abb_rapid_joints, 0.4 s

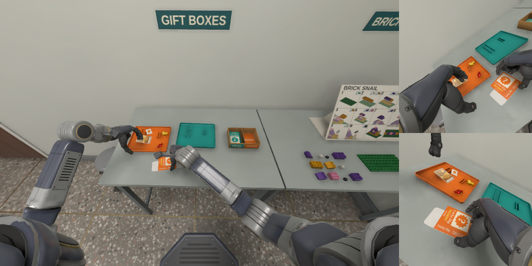R joints -15 27 -37 77 3 -60 51, 482 143 14, -6 34 -94, 99 16 0, 50, tips 15 3 124, 15 91 125, 6 43 74, -10 40 66, -21 39 60. L joints 72 47 -66 99 59 -76 2, 496 290 131, -4 -20 -98, -98 20 0, 66, tips 16 -6 124, 24 -87 126, 7 -87 125, -10 -40 66, -21 -40 59. Torso joints 590. Base. Head 0 49. Camera 111 2 649, 66 0 -75, 0 -100 0
T_ROB_R: MoveAbsJ [-14.7,27.2,-36.5,77.5,3.0,-60.1,51.0], vmax, fine, tool0;
T_ROB_R: g_MoveTo 49.5;
T_ROB_R: Set_thumb [15.3,2.6,124.2];
T_ROB_R: Set_index [15.2,90.8,125.5];
T_ROB_R: Set_middle [6.1,43.5,74.3];
T_ROB_R: Set_ring [-9.7,40.1,66.2];
T_ROB_R: Set_little [-20.8,38.9,59.7];
T_ROB_L: MoveAbsJ [72.1,47.3,-66.3,98.7,59.1,-76.3,1.6], vmax, fine, tool0;
T_ROB_L: g_MoveTo 65.7;
T_ROB_L: Set_thumb [15.5,-6.4,124.5];
T_ROB_L: Set_index [23.8,-87.5,125.7];
T_ROB_L: Set_middle [6.8,-86.7,125.2];
T_ROB_L: Set_ring [-9.6,-40.0,65.9];
T_ROB_L: Set_little [-21.2,-39.6,59.1];
Set_torso [589.8];
Set_base [0.0,0.0,0.0];
Set_head [0.0,48.6];

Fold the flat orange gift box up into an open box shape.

T_ROB_R: MoveAbsJ [-14.7,27.1,-36.6,77.2,3.0,-60.0,51.1], vmax, fine, tool0;
T_ROB_R: g_MoveTo 21.7;
T_ROB_R: Set_thumb [14.9,19.3,124.3];
T_ROB_R: Set_index [14.8,73.7,125.5];
T_ROB_R: Set_middle [6.1,43.7,74.8];
T_ROB_R: Set_ring [-10.5,40.1,66.3];
T_ROB_R: Set_little [-21.1,39.1,59.1];
T_ROB_L: MoveAbsJ [72.1,47.4,-66.3,98.7,59.1,-76.3,1.6], vmax, fine, tool0;
T_ROB_L: Set_thumb [15.5,-6.6,124.5];
T_ROB_L: Set_index [23.7,-87.8,125.6];
T_ROB_L: Set_middle [6.8,-86.9,125.3];
T_ROB_L: Set_ring [-9.6,-39.9,65.9];
T_ROB_L: Set_little [-21.7,-39.5,58.4];
Set_base [0.2,0.1,0.0];
Set_head [0.2,48.7];
